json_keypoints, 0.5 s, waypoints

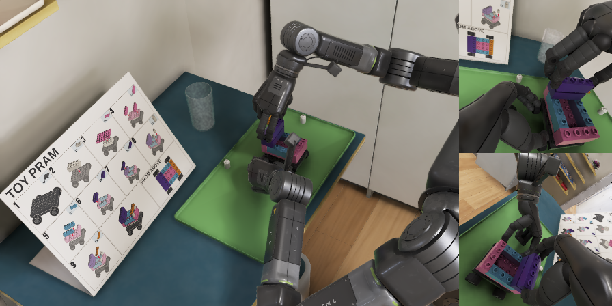R 500 -52 119, 17 1 -99, -7 100 0, 58, tips 14 11 124, 24 84 125, 6 84 125, -10 42 56, -22 42 51. L 466 -4 42, 9 -77 -64, -97 -20 11, 44, tips 15 -17 124, 24 -77 125, 6 -77 125, -10 -40 66, -21 -39 59. Base. Camera -26 767 1034, 44 -54 -71, -82 -57 -8
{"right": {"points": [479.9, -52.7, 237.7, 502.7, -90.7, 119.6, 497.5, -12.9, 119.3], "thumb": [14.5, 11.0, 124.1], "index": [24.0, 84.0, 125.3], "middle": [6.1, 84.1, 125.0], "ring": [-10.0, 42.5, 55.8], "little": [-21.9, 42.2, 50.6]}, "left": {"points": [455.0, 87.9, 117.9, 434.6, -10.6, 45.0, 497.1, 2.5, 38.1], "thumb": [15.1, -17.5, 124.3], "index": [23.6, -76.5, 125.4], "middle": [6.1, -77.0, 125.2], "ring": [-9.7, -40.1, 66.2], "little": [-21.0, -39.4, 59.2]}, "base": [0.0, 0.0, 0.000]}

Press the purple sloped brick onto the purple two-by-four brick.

{"right": {"points": [479.7, -52.9, 221.8, 501.6, -83.3, 103.6, 497.4, -20.9, 103.3], "thumb": [17.5, 51.5, 113.6], "index": [22.1, 63.8, 122.3], "middle": [5.7, 64.5, 120.5], "ring": [-10.4, 42.0, 56.5], "little": [-21.4, 41.8, 51.4]}, "left": {"points": [454.1, 88.0, 114.9, 434.7, -9.6, 41.0, 495.3, 3.1, 34.6], "thumb": [5.2, -19.4, 123.2], "index": [23.6, -76.6, 125.4], "middle": [7.1, -76.1, 126.3], "ring": [-9.8, -40.1, 65.5], "little": [-20.8, -39.4, 59.3]}, "base": [0.0, -0.1, 0.000]}
